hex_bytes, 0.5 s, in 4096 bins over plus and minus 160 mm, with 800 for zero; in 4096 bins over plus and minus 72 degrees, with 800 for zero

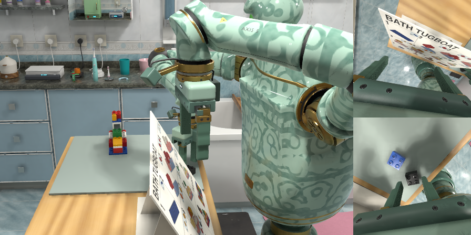R 39 565 1125, 0 100 -1, 62 1 78, 46. L 33 305 696, 1 100 0, -22 0 98, 110. Base. Camera 619, 0 35 94, 100 0 0

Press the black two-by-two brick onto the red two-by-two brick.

813806906800800800960800800800800800800000800800800
